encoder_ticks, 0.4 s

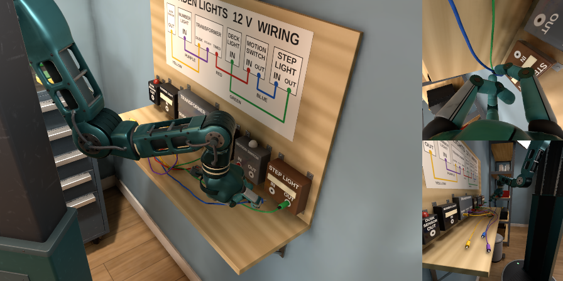R joints 93 14 94 0 -108 -33, 110 -455 86, 32 -55 -77, 39 -67 64, 21, tips 0 29 103, 12 7 149, -12 7 150. Torso joints 831. Base. Camera -538 -442 690, 82 11 -56, 15 -99 3
3102,2206,3115,2046,816,1674,21,0,29,103,12,7,149,-12,7,150,831,0,0,2048

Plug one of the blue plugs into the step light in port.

3097,2280,2974,2041,885,1396,6,0,28,103,-1,-1,140,2,-1,141,831,0,0,2048
